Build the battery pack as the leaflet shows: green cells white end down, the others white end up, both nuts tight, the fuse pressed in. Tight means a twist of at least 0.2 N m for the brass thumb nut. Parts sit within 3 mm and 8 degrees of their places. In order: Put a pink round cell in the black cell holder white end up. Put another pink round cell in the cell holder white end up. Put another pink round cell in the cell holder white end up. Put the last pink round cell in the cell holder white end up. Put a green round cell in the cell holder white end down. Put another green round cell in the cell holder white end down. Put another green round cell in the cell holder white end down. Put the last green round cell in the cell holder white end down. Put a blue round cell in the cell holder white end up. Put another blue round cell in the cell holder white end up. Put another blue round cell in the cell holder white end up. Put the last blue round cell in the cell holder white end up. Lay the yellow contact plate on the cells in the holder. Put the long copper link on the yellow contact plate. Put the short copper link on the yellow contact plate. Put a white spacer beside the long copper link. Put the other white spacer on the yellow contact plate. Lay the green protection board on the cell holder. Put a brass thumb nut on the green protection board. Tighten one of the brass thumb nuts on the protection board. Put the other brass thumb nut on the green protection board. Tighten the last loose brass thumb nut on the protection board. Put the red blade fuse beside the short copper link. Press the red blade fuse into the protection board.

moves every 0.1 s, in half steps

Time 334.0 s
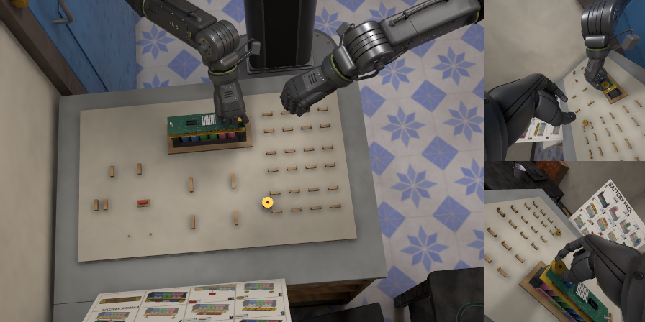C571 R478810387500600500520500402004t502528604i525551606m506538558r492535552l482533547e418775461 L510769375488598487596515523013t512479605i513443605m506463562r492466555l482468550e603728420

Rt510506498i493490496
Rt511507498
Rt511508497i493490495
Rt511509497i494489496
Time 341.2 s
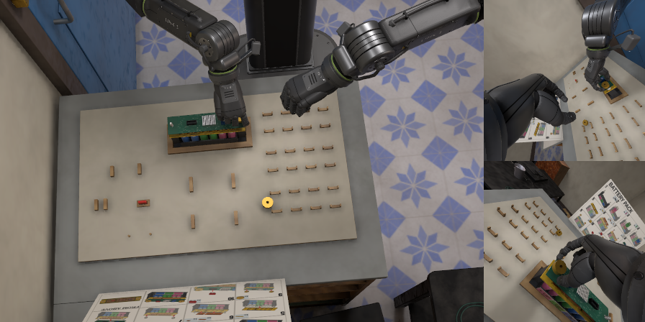C571 R478811387500600500520500402014t504520605i524557606m506538558r492535552l482533547e418775461 L510769375488598487596515523013t512479605i513443605m506463562r492466555l482468550e603728420

Rt498509500i502491499
Rt505511499i495489498
Rt510512498i493487496
Rt510507499i493490497
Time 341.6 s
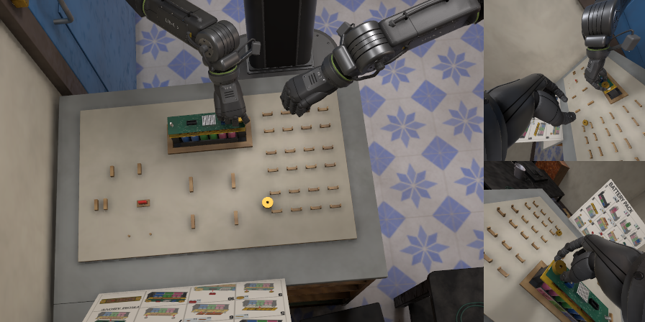C571 R478811387500600500520500402003t501529604i526550606m506538558r492535552l482533547e418775461 L510769375488598487596515523013t512479605i513443605m506463562r492466555l482468550e603728420

hold
Rt510506499i493491496
Rt510507498i493490496
Rt511507498i493490496
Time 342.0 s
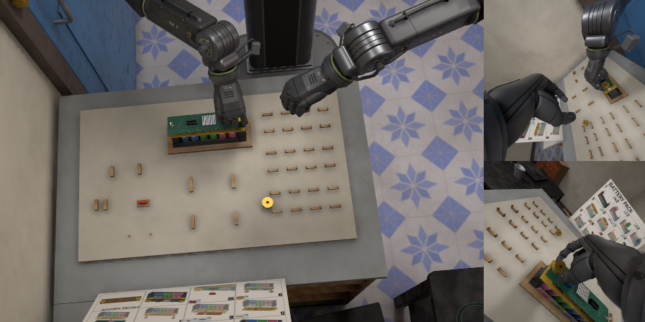C571 R478811387500600500520500402006t504527605i522553606m506538558r492535552l482533547e418775461 L510769375488598487596515523013t512479605i513443605m506463562r492466555l482468550e603728420

Rt511508497i494489496
Rt511510497i495489496
Rt510511497i496488496
hold
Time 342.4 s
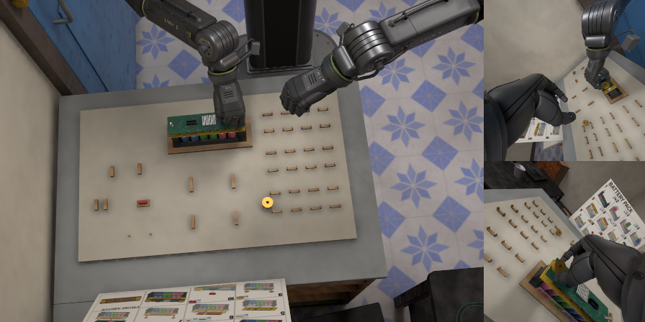C571 R478811387500600500520500402010t511523605i514555606m506538558r492535552l482533547e418775461 L510769375488598487596515523013t512479605i513443605m506463562r492466555l482468550e603728420

Rt505498500i498500500
Rt503495500i499504500
Rt502495500i499504500
Rt497497499i503503499
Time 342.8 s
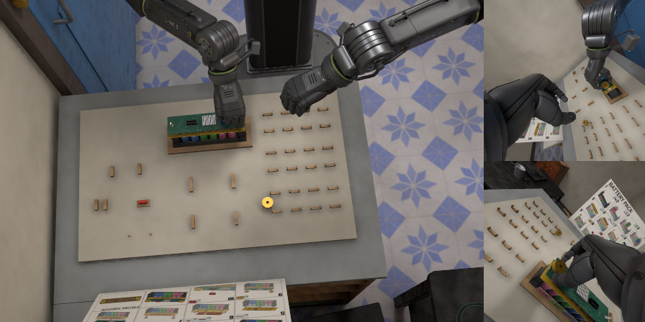C571 R478811387500600500520500402016t514519605i512558606m506538558r492535552l482533547e418775461 L510769375488598487596515523013t512479605i513443605m506463562r492466555l482468550e603728420

Rt490500500i510500500
Rt485504500i514496500
Rt487507500i513493500
Rt494508499i505492499
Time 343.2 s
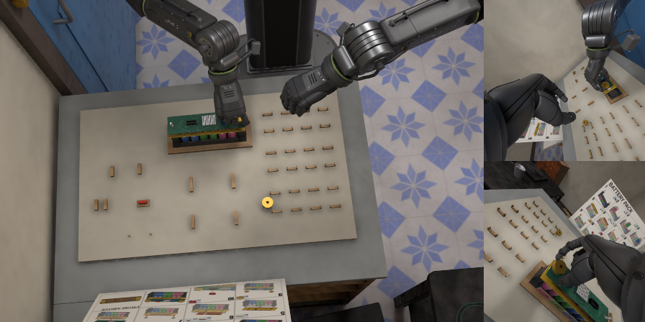C571 R478811387500600500520500402013t501521605i526555606m506538558r492535552l482533547e418775461 L510769375488598487596515523013t512479605i513443605m506463562r492466555l482468550e603728420

Rt503511499i498490498
Rt509512499i493488497
Rt510508500
Rt510506499
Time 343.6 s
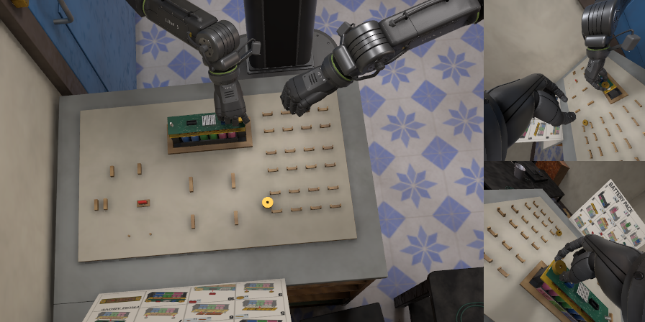C571 R479811387500600500520500402003t502528604i526551606m506538558r492535552l482533547e418775461 L510769375488598487596515523013t512479605i513443605m506463562r492466555l482468550e603728420

Ri494491497
Rt510507498i493491496
Rt510507498i493490496
Rt510508497i493490496
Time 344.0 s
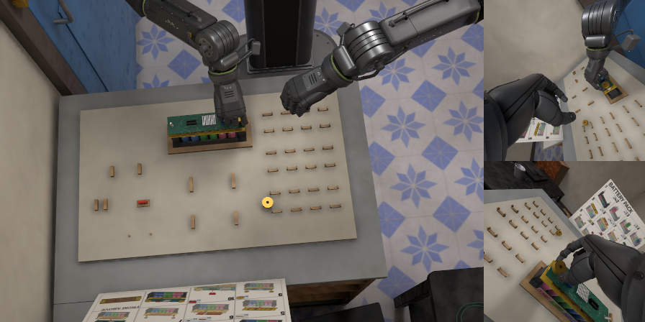C571 R478811387500600500520500402008t506525605i521553606m506538558r492535552l482533547e418775461 L510769375488598487596515523013t512479605i513443605m506463562r492466555l482468550e603728420

Rt510510497i494489496
Rt510511496i495488496
Ri497488496
Rt503500500i497500500
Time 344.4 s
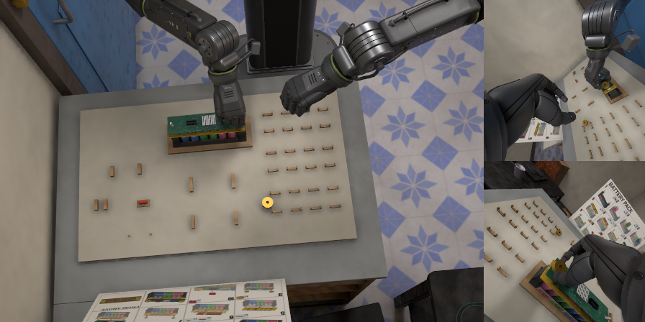C571 R478811387500600500520500402011t514523604i513555606m506538558r492535552l482533547e418775461 L510769375488598487596515523013t512479605i513443605m506463562r492466555l482468550e603728420

Rt502497500i498503500
Rt501495500i499504500
Rt499496500i502503500
Rt492498500i507501500
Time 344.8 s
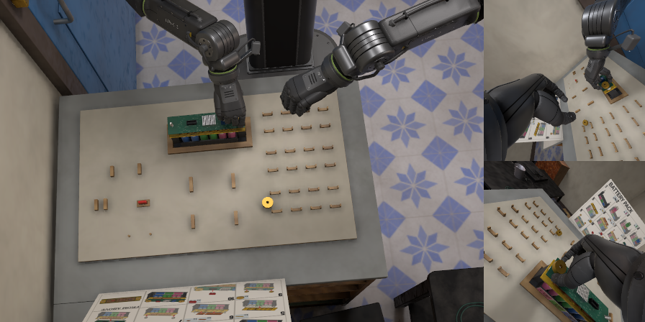C571 R478811387500600500520500402017t514518605i513559606m506538558r492535552l482533547e418775461 L510769375488598487596515523013t512479605i513443605m506463562r492466555l482468550e603728420

Rt486503500i512497500
Rt485507500i514494500
Rt491508499i509493499
Rt500510499i501491498
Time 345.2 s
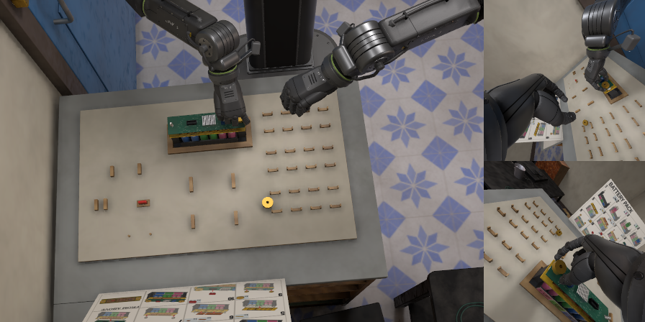C571 R478811387500600500520500402008t499525604i528552606m506538558r492535552l482533547e418775461 L510769375488598487596515523013t512479605i513443605m506463562r492466555l482468550e603728420

Rt507511499i494488497
Rt509512499i492488497
Rt509506500i494491498
Rt509506499
